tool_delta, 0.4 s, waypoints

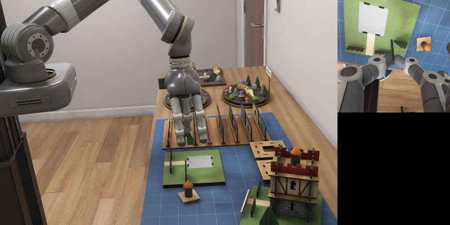R 13 454 1014, 1 100 -9, 14 -9 -99, 0, tips 0 -13 175, 30 96 176, 0 8 177, -30 95 176. Base. Camera 624, -3 37 93, 100 8 0

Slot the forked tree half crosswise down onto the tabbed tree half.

R486533523499498518500t500519491i500500500m500470483r500501499 B500500500
